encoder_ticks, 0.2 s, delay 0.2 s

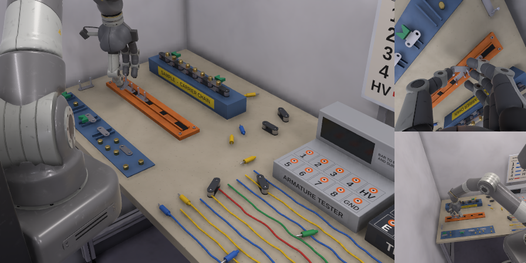R joints -43 46 -11 83 -5 54 -13, 606 381 896, 9 5 -99, 88 46 11, 39, tips 0 -29 175, 30 22 176, 0 33 179, -30 22 176. Torso joints 749. Camera -289 -621 1557, 65 52 -55, 61 -79 -3
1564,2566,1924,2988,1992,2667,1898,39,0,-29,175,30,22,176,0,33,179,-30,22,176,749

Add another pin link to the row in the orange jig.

1751,2518,2057,3073,1941,2630,1458,24,0,-21,173,30,22,176,0,20,176,-30,22,176,749
